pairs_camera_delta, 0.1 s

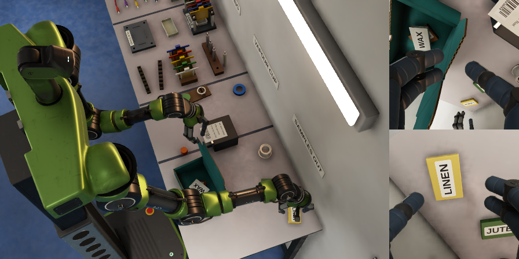R 386 311 1804, 3 47 88, -100 -6 7, 65, tips 0 -41 145, 12 40 147, -12 40 147. L 16 26 1836, 18 68 71, 72 -58 38, 22, tips 0 21 145, 12 -19 146, -12 -19 147. Base. Camera 2707, -5 -46 -88

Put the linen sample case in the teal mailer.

R: position x=+12 y=+2 z=+12 rotation rx=+0.2 ry=+0.1 rz=-2.1 grip=-1 thumb thumb_x=+0 thumb_y=+0 thumb_z=+0 index index_x=+0 index_y=+0 index_z=+0 | L: position x=+0 y=+0 z=+0 grip=-1 thumb thumb_x=+0 thumb_y=+0 thumb_z=+0 index index_x=+0 index_y=+0 index_z=+0 middle middle_x=+0 middle_y=+0 middle_z=+0 | base forward=+0 left=+0 turn_left=+0.0
